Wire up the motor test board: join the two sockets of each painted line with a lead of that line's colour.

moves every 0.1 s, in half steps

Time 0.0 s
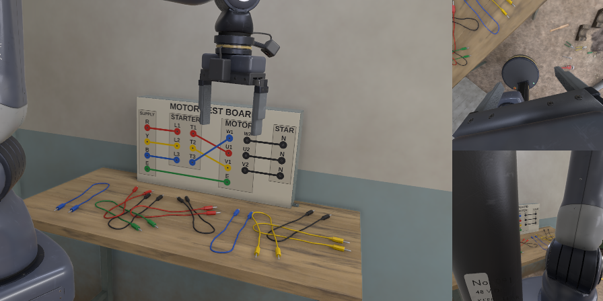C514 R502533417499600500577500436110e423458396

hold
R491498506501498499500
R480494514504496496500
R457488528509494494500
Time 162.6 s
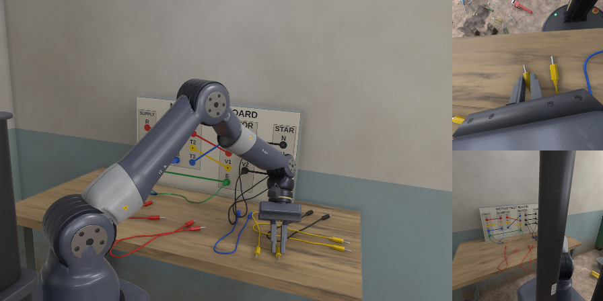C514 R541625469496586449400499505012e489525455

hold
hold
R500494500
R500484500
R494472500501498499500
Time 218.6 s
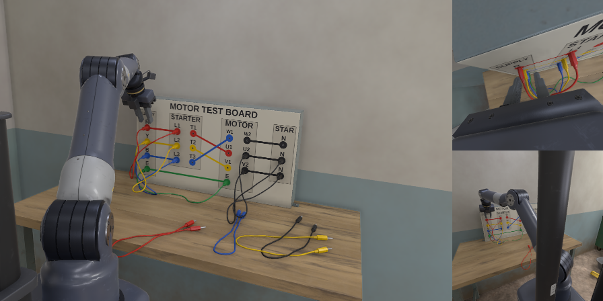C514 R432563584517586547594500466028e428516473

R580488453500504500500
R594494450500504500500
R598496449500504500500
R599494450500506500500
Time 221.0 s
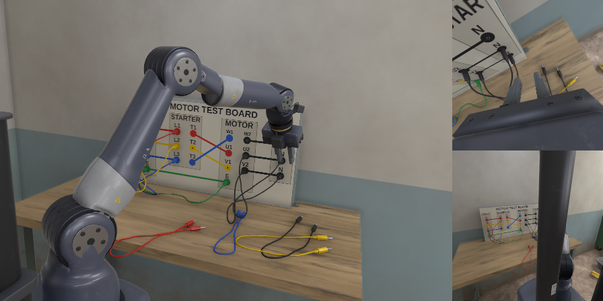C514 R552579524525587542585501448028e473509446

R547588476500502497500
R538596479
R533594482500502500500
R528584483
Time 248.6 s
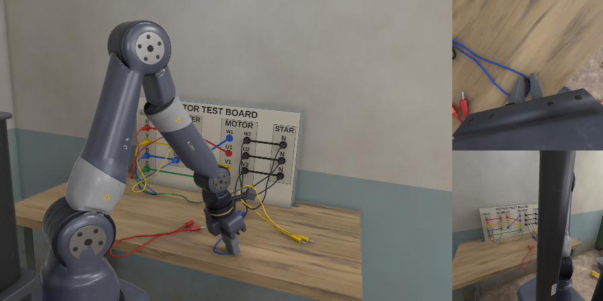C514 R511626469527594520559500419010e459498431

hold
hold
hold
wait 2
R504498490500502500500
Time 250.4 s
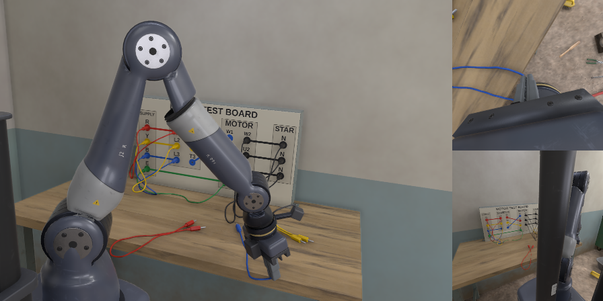C514 R535623437530594515546500411002e468500419

R558504454500510500500
R558502454500508500500
R558502454499508499500
R553504457499508499500
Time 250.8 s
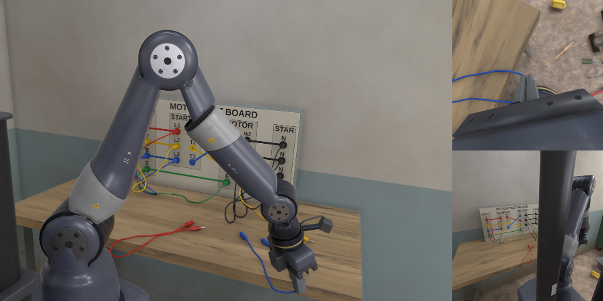C514 R548624427530594514540500408002e476504415

R547502462500508500500
R536502471500506500500
R524500482499504499526
R511500492
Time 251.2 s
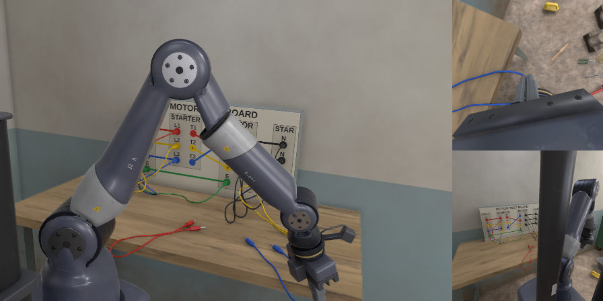C514 R557625420531594512536500407004e481506413

hold
hold
hold
hold
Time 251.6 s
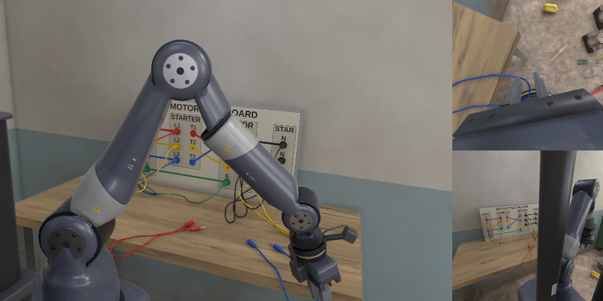C514 R557625420531594512535500407028e482507413

R499496501
R499478501
R500456500
R500424500
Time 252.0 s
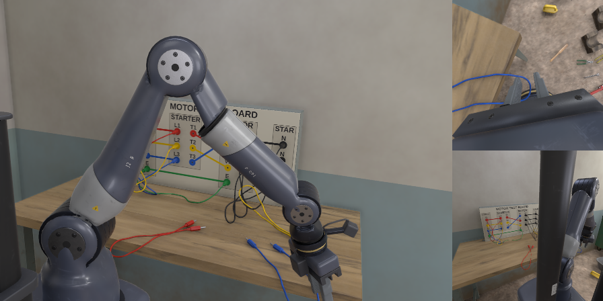C514 R557620420532594512536500407028e479505413

R497406500
R497416500
R500444500
R501472501
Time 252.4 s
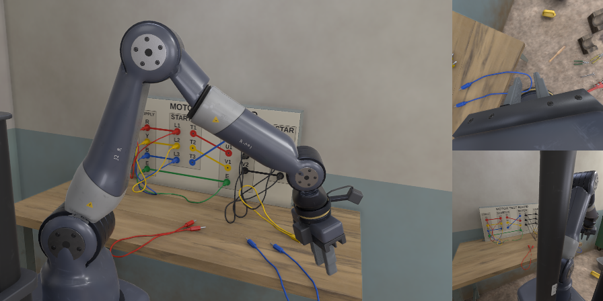C514 R557603420532594512535500406028e469500413

R500492500
hold
hold
R496500507500496500500
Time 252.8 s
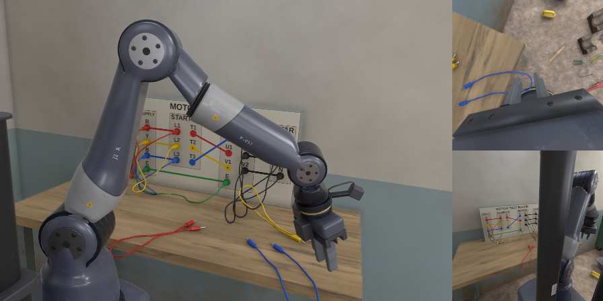C514 R557602420531594512536500407028e468500413

R491500514501488499500
R486500525501478499500
R481500535503472497500
R478500541503466497500
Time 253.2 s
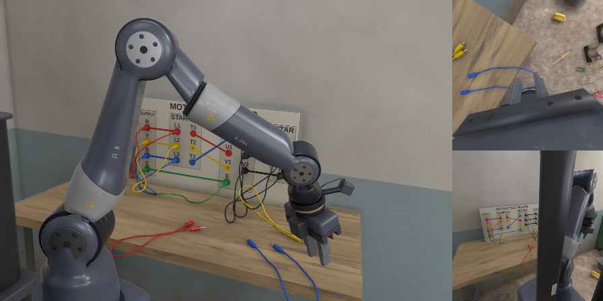C514 R554602426530594518551500414028e467499413

R477500542501464496500
R477502545503462497500
R476502546503464497500
R476502544503464497500
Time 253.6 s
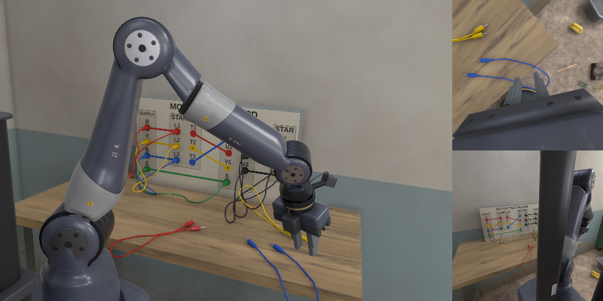C514 R549603436526593528573500432028e465499415

R474500542503464497500
R474502545504462499500
R474502545504462499500
R474504542504464499500
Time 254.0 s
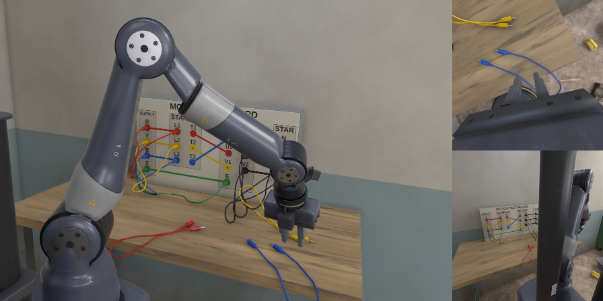C514 R543603446518591537589500455028e465499416

R474504542504464499500
R474502542504464499500
R474502542504462499500
R474504542504462499500
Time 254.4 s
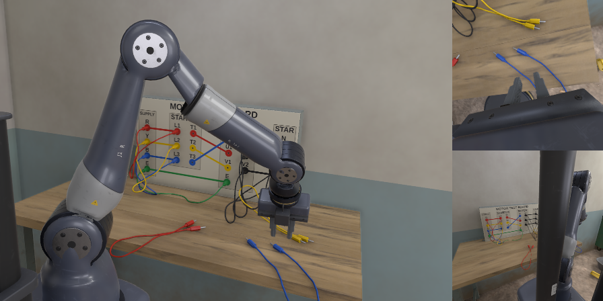C514 R538604455508590543598500482028e467499418

R473504544506464500500
R473504541504464501500
R473504541504464501500
R473504541506464500500
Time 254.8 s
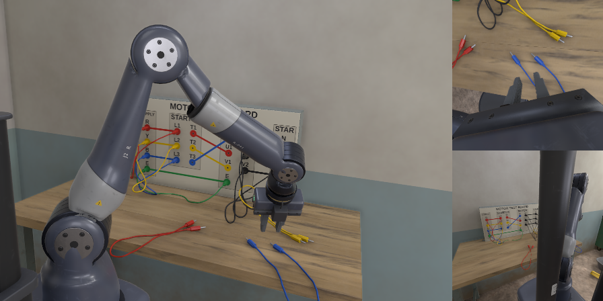C514 R532605464495588546600501509028e470501421

R473504541506462500500
R476504538503466500500
R477504534503468500500
R481502524503476500500
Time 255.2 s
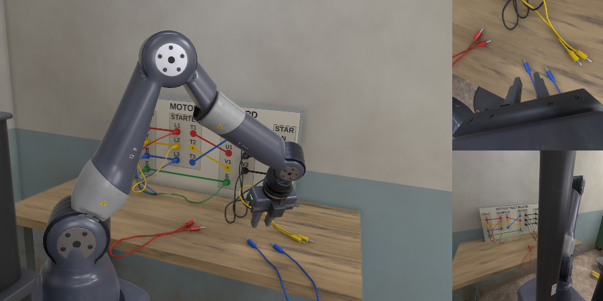C514 R527606472483587546594500534028e473503425

R489500517501486501500
R494500508501494501500
hold
hold
hold
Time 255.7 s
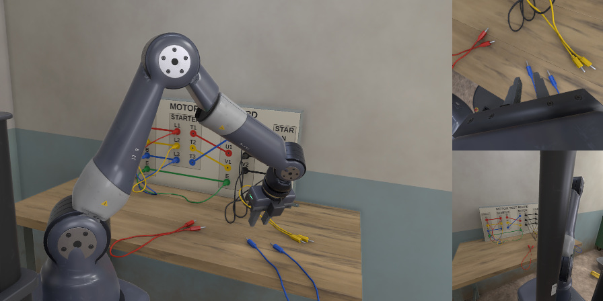C514 R526606474480587546592501538028e474503426

hold
R497512506500498500500
R494530517500496500500
R491550525500494500500
R491564528500494500500
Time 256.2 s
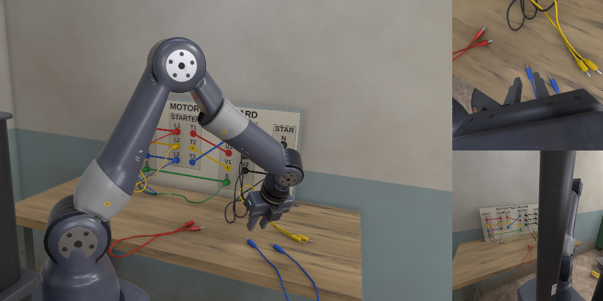C514 R525612477479587545591501541028e477506428

R493562521500496500500
R496550510
R497536503
R499520501
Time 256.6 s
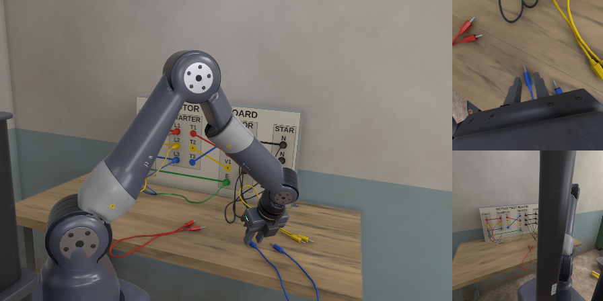C514 R524624480478587545591501542028e484510432

R500508500
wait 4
R499498499
hold
hold
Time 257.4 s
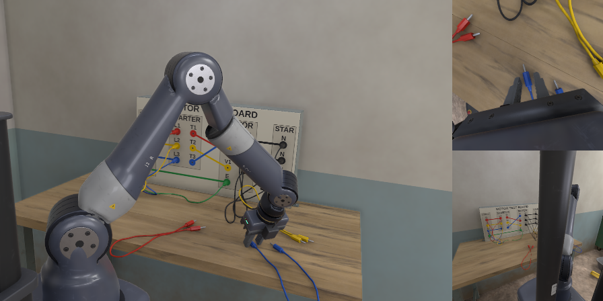C514 R524625480478587545591501542028e484511433

hold
R500498500500500500472
hold
hold
R499500499
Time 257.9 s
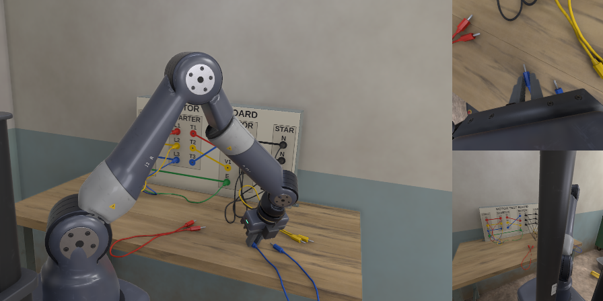C514 R524625480478587545591501542012e484511433

hold
hold
R499496499
R499486499
R497470503
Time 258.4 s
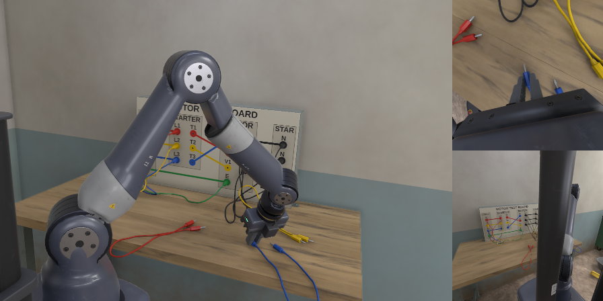C514 R524623480478587545591501542012e484510432

R496456507
R486446517500504500500
R471442531499512501500
R456440543500516503500
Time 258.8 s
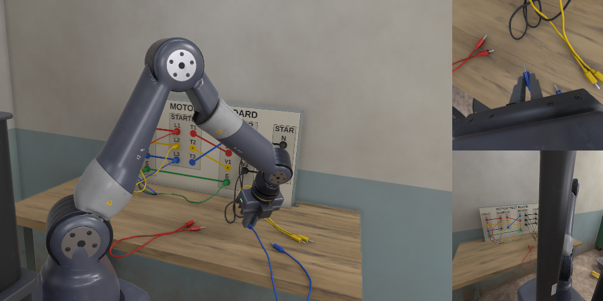C514 R520611485480587545593502537012e475505431

R446438550500520503500
R437436550500522503500
R433436546500522503500
R430434543500524503500
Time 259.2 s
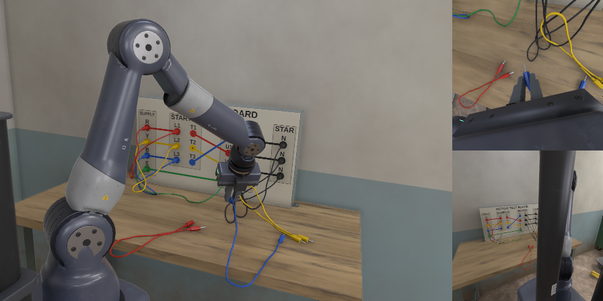C514 R506597496487587548598503521012e459498429

R429434542500524506500
R430438543500524506500
R430442549501524504500
R434448556501524504500
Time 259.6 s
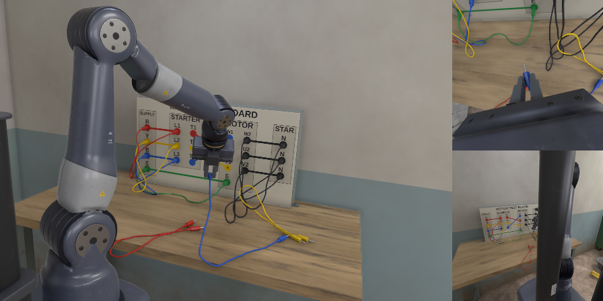C514 R491584506494587549600506502012e444494423

R440458567501524504500
R446468579501524504500
R452480589501522504500
R461490594500520503500
